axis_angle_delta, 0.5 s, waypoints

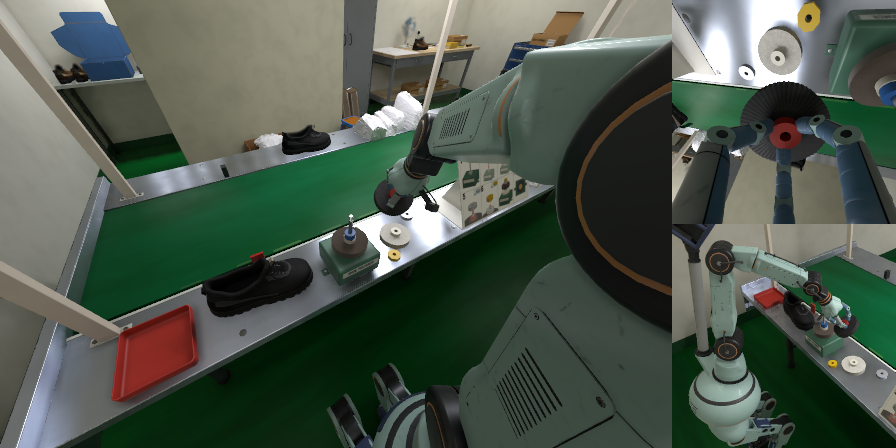R 406 -229 236, 47 -23 -85, 51 86 4, 28, tips 0 -21 146, 21 12 146, -19 11 146. Base. Camera 51 170 618, 62 -35 -70, -50 -87 0

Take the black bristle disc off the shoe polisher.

position: -1.4 -16.8 -10.3; rotation: -0.04 0.99 -0.14 11.8; gripper: 1.3; thumb: 0.0 1.4 -0.6; index: -1.8 -1.0 -0.9; middle: 1.8 -1.0 -1.0
base: 0.0 0.0 0.0
